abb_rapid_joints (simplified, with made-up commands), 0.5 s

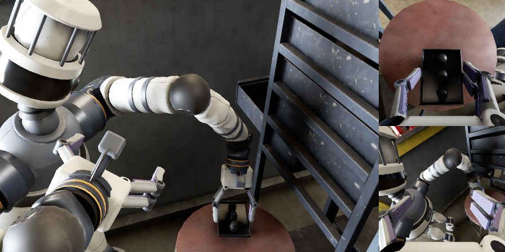R joints 150 50 84 93 -6 -78 146, 323 -69 1134, -35 85 -41, 90 17 -41, 120. L joints 138 -9 -34 106 89 -63 30, 430 238 694, 17 -47 -87, -90 -43 5, 89. Torso joints 373. Camera 599 -360 1499, -36 70 -61, 89 45 -1
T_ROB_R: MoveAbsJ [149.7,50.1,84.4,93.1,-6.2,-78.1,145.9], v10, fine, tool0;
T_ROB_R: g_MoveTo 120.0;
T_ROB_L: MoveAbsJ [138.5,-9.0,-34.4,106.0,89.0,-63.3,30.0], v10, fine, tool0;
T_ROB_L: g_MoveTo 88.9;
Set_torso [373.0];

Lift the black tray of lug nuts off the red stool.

T_ROB_L: MoveAbsJ [143.1,-10.4,-35.7,107.7,85.6,-65.1,32.9], v80, fine, tool0;
T_ROB_L: g_MoveTo 79.2;
